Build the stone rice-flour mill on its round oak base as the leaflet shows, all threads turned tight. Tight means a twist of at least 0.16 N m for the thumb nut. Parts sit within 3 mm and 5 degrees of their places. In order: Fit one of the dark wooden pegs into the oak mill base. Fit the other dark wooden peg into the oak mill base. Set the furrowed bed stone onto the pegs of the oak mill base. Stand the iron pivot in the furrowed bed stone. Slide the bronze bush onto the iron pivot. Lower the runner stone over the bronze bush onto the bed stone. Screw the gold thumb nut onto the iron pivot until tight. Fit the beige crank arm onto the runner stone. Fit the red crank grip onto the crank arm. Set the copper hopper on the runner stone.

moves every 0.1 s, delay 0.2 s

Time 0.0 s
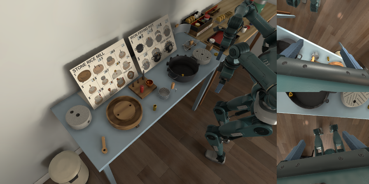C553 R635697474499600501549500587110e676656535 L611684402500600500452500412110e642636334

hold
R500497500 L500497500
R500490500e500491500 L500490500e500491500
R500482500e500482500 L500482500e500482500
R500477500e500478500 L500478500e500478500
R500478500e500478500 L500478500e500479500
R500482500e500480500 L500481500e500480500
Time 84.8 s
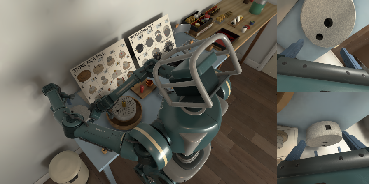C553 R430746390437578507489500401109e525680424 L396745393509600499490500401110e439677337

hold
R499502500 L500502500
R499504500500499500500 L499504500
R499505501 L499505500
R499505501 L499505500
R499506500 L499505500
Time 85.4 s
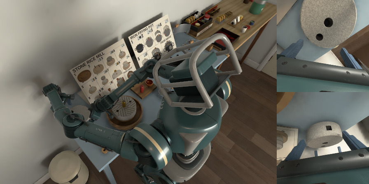C553 R430747390437578506490500401109e525681424 L396746393509600499490500401110e439677338

R500506500 L500505500
R500506500 L500506500
R500506500 L500506500
R500505499 L500505500
R500503500 L500503500
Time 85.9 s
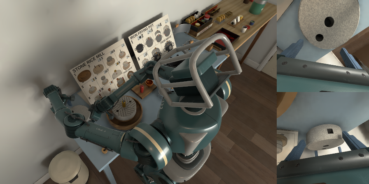C553 R429750390438578506490499401109e525683423 L396749393509600499490500401110e439679339

hold
hold
R500508500501500501500 L501508500
R499515500 L502515500
R495514500 L505514500
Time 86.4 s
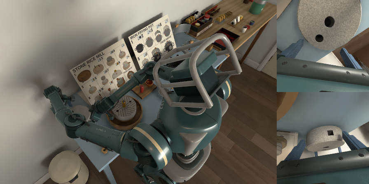C553 R429752390437578506490500401109e525684423 L396751393509600499490500401110e440680339

R491507501 L509507499500501500500
R490503501 L510502498
R490500501e499509492 L513501499
R489500502 L514501499
hold
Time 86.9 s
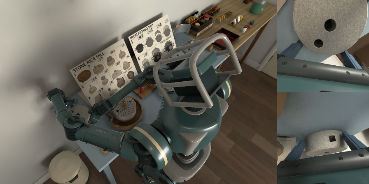C553 R427757390438578507490500401110e524688419 L397755393506600499489500401110e439681337

hold
R490489502 L515490500
R492476503500499502500 L517478499499499494500e497484493
R498460507500495504500 L523463500500495495500
R508450511500490505500 L532456500500491495500
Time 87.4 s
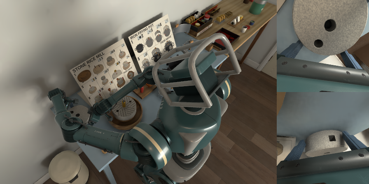C553 R427756390440580506490500400110e524689419 L397754392504600499490500400110e438680334

R514449513500487505500 L539455500500487495500
R516451512500484505500 L541457499500485495500
R516451511499484506500 L543458498501484495500
R517451510498484506500 L544458499501484495500
R517450510498483506500 L545457500502484495500
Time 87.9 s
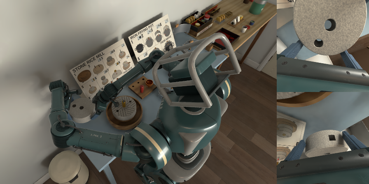C553 R438736395441581493514501401110e531676436 L409733390504600500514500401110e436667324

R517450510498483506500 L545457501502484496500e503478485
R517452508498484506500 L545458502503484496500
R518455506497484506500 L547461502503484496500
R520460505497484506500 L549466503503484496500
R523467504497483505500 L552472504504484496500
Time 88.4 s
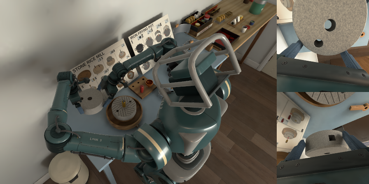C553 R453716402447581474545501411110e547667452 L426714388504600501545499411110e437656315

R526475503496483505500 L555479505504483497500
R529482502496483505500 L558485505504484497500
R532489502496484504500 L560491507505484497500e504488503
R534495501496484504500 L561497508506484498500e505486507
R534500500496484503500 L561502508506484498500e505488512
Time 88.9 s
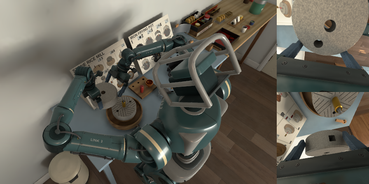C553 R471707409458580457572501430110e562668461 L450706387504600502572498430110e438649313

R533503498496484503500 L558504509506485498500e506488516
R524505495495488502500 L546506509506488498500e505492516
R515506492495492502500 L533507509506493498500
R505502490 L519503509506497498500
R499496489496499502500
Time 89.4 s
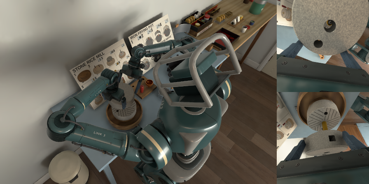C553 R489712414471580447588501453110e576675466 L475711388503600503588499453110e441643320

hold
hold
R495499488 L506498509505501499500
R495505488495501503500 L505503509505501500500
R495507488 L505506509505501500500
R495504488 L506504509
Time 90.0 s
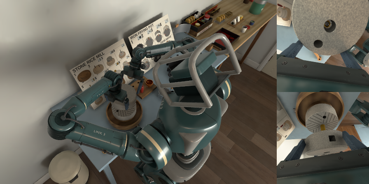C553 R490715414472580446589501455110e577677467 L477713388503600503589499455110e441644322

R496499488496500503500 L506499509
hold
hold
hold
R495495488 L506496509
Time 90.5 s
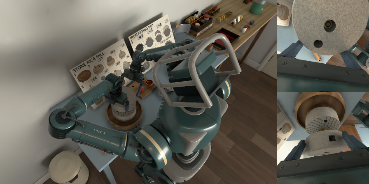C553 R490720414471579446589501455110e578680467 L477718388502600502589500455110e441645323

R495498488 L506499509
R495500488 L506500509
R495499489 L506500510
hold
hold
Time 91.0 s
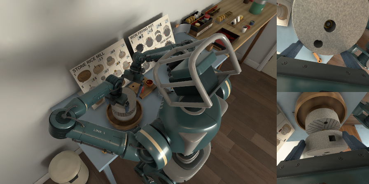C553 R490722414471579446589501455110e578681467 L477720388501600502589500455110e440646324

R495492488
hold
R495494488 L506494510
R496501488 L506502510
R496509488 L506510510
R495513488e497510498 L506514509
R495511488e497509498 L505512509
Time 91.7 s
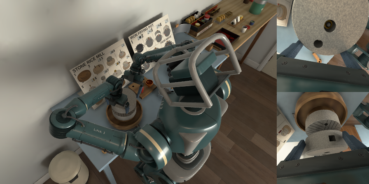C553 R490724414471579446589501455110e578682467 L477723388501600502589500455110e440647325

R495504488e498505499 L506504509
L506496510
hold
hold
hold
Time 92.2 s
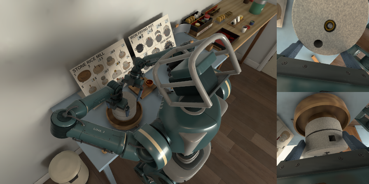C553 R490732414471579446589501455110e578685466 L477730387501600502589500455110e439651326

L505493510
R494492489 L504493510
R494493489 L504494510
R495495489 L505496510
R495497489 L505498510
R496498490 L505498509
R498496493 L503497505
R500496498 L501496501e499497491
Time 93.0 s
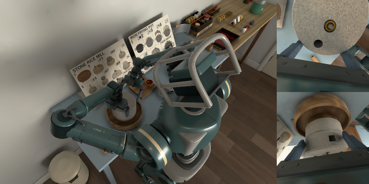C553 R490733414471579445589501455110e578685466 L476731388501600502589500455110e439651327

R502494503 L498494496
R504491506498501501500 L496491492
R505486507 L495486492501501500500
R503477507 L496478494
R503473508 L496473494500500500500
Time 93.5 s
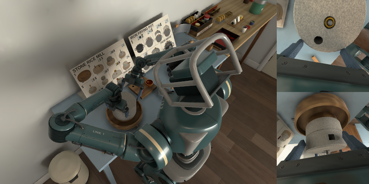C553 R491731415470577443589501454109e580686466 L476729386503600506589501455110e438650322

R504474507 L496474493
R503483504 L497484495
hold
hold
hold
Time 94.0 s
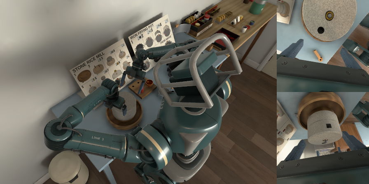C553 R493719419469576443589501454109e583681468 L474718382503600507589501454110e439647314

hold
hold
hold
R500500499
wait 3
L499488499498500501500
L498476498496500502500
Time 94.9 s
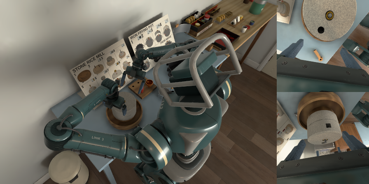C553 R493719419470576443589501454109e583681468 L474718382503600507589501454110e439647314

L498473498495500502500
L498477499496500502500e507485502
L498486499
L499495499499500500500
hold
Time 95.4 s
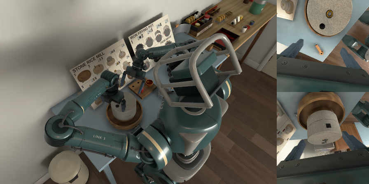C553 R493719419470576443589501454109e583681468 L473707382500600501589500454110e441641315

hold
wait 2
B499499500
B498495500
B496489500
B494482500
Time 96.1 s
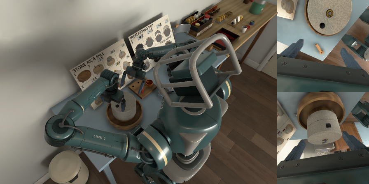C553 R493719419470576443589501454109e583681468 L473706381500600500589500454110e442641315

B492477500
B490473500
B489470500
B488467500
B487465499
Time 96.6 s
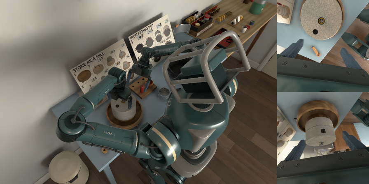C553 R503719423470576443589501454109e593681472 L482706386500600500589500454110e452641319

B486465499
B487465500
B488466500
B488469500
B489472500
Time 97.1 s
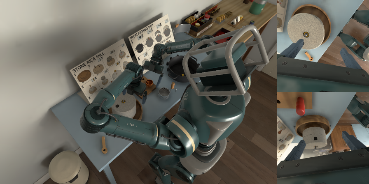C553 R521719431469576443589501454109e611681480 L501706394500600500589500454110e470641327

B491476500
L500500500 B493481500
B495486500
B497492500
hold
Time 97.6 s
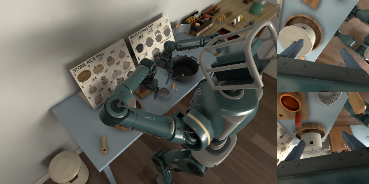C553 R536719437469576443589501454109e626681486 L516706400500600500589500454110e484641333

hold
hold
hold
hold
R514500511500504496460
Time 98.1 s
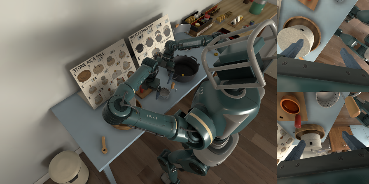C553 R537719438469576443589501454109e628681487 L517706401500600500589500454110e486641334

R528501522501507493460
R538501529501510491460
R543501533501511489500
R545501534502512488500
R545501535502512489500
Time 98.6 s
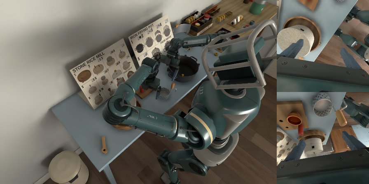C553 R548720446471579447584494446109e638679488 L517706401500600500589500454110e486641334

R545501535502512489460e540490493 Le500500500
R545501535502513489460
R545502535503513490500
R544504534503513490500
R544506535503513490500
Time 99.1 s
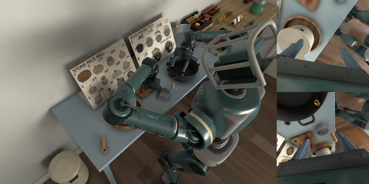C553 R572720465476586456566481427076e661675485 L517706401500600500589500454110e486641334

R544508536503513490500
R543511536503514491500
R542513535503514491500
R542514535503514491500
R542515535504514492500
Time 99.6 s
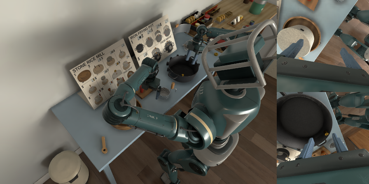C553 R596724485481592466541476412054e677674478 L517706401500600500589500454110e486641334

R542516536504514493500
R542515536504514493500
R542515536504514493500
R542515535505514493500
R542515535505515493500
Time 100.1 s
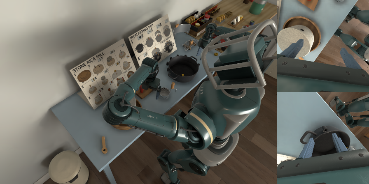C553 R619732505487596476512478403054e686675472 L517706401500600500589500454110e486641334

R541514536505515494500
R542515536505515494500
R542515536505515495500
R541515536505515495500
R541515536506514495500
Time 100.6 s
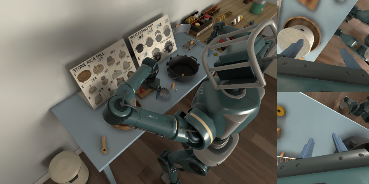C553 R642740524493599487482486403054e688675470 L517706401500600500589500454110e486641334

R540517534506514496500e490501508 Le500500500
R537519531506513496500
R526520524505510497500
R516521514503506498500
R507513507
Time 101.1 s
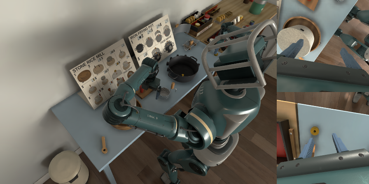C553 R664749543499600498456497410054e684677474 L517706401500600500589500454110e486641334

hold
hold
R499500500
hold
hold
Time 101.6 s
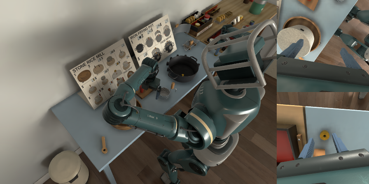C553 R668755547500600500451500413054e681679476 L517706401500600500589500454110e486641334

R499501500
hold
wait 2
R500505497
R500511494
R500513495
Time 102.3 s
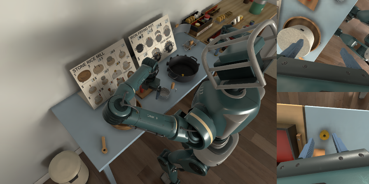C553 R668755547500600500451500413054e680679476 L517706401500600500589500454110e486641334

R500512498
R500507500
hold
R500500500
hold
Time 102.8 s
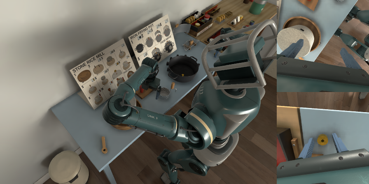C553 R668761546500600500451500413054e680680476 L517706401500600500589500454110e486641334

R500500500499500500460
R500500500499500500460
R500500500500500500460
R500500500500501500460
R500500500500501500466
hold
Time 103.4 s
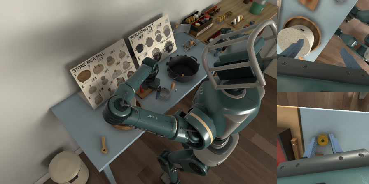C553 R668761546500600500451500413034e680680476 L517706401500600500589500454110e486641334

R500500500
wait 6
R498490499500498500500
R493480498500495500500
R481475493500487501500
R468475488500478501500
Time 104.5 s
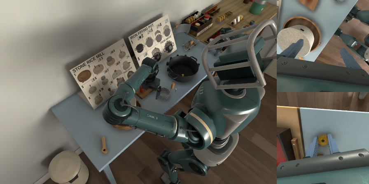C553 R668759545500600500451500413028e681679476 L517706401500600500589500454110e486641334

R457477485500472500500
R453480483500469500500
R451482482499468500500
R451482482499467501500
R451482483499467501500
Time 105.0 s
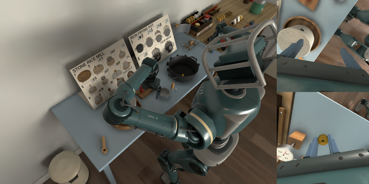C553 R650747539500600500491500400028e684676473 L517706401500600500589500454110e486641334

R452482483500468500500
R451482482500468500500
R452482482499468501500e482495512
R459485485499472501500
R466487488500478500500
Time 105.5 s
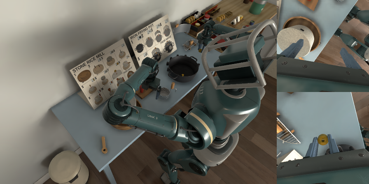C553 R623736529500600500551500414028e678676477 L517706401500600500589500454110e486641334

R480493493500487500500
hold
R500500500
hold
hold
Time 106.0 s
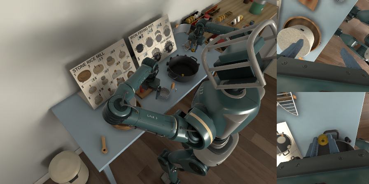C553 R609731523500600500577500436028e671674481 L517706401500600500589500454110e486641334

B500502502
B498506504
B497511507
B495515510
B494518512
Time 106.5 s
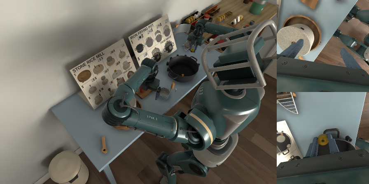C553 R607731522500600500577500436028e670674480 L516706399500600500589500455110e486641333

B493521514
B493525517
B491528520
B490530521
B489533523
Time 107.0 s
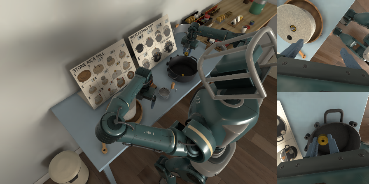C553 R592731511500600500580500441028e659674474 L509706383500600500591500460110e482641317

B489535524
B488536525
B488537526
B488537526
B488537526
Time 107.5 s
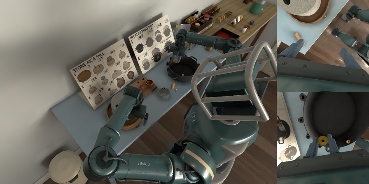C553 R570731492500600500585500448028e640674461 L498706357500600500595500468110e478641289

B488537526
B488536525
B488535524
B489533523
B490532522
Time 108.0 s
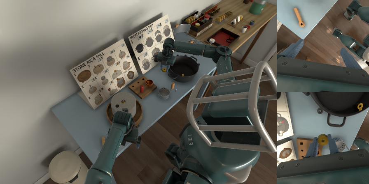C553 R548731468500600500590500457028e621674445 L490706327500600500597500477110e476641258

B491529520
B492525518
B493522515
B494519513
B495515511
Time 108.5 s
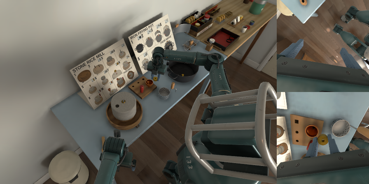C553 R532731449500600500593500464028e606674430 L485706303500600500599500485110e477641232

B497511508
B498507504
hold
hold
hold
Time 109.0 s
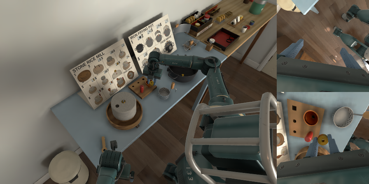C553 R526731441500600500594500467028e600674423 L484706294500600500599500488110e478641221

hold
hold
R489495491500491500500
R478491482500481500500
R469487475500474500500
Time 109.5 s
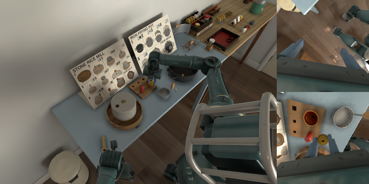C553 R526731440500600500595500468028e600674423 L484706294500600500599500488110e478641221

R465485472500470500500
R463485471500469500500
R463485471500469500500
R463485471500469501500
R463485470500469501500
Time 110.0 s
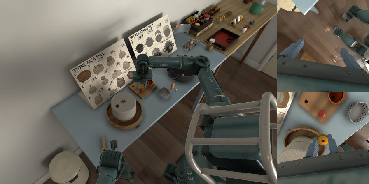C553 R509724426500600500598500520028e586673423 L484706294500600500599500488110e478641221

R464486471500469500500
R464486471500469500500e463490487
R466489472500470500500
R469493475500473500500
R477501482500480500500
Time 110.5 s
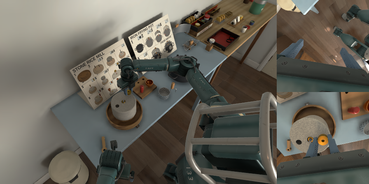C553 R489716410500600501570500571028e566669417 L484706294500600500599500488110e478640221

R486507490500489501500
R495507496500495501500
R499503499
hold
hold
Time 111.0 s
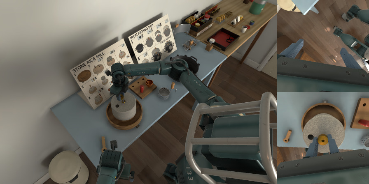C553 R480717403499600501549500587028e555669412 L484706294500600500599500488110e478640221

hold
R502500499
R505501497500500499500
R505501497
R505501497
R505502497499500500500
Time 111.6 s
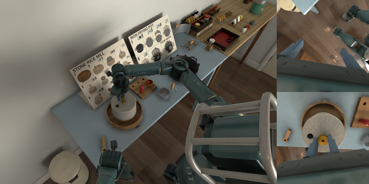C553 R481717402500600501549499587028e556669413 L484706294500600500599500488110e478641221

R504503498
R502504499
R501505499
R500505500
R500505500
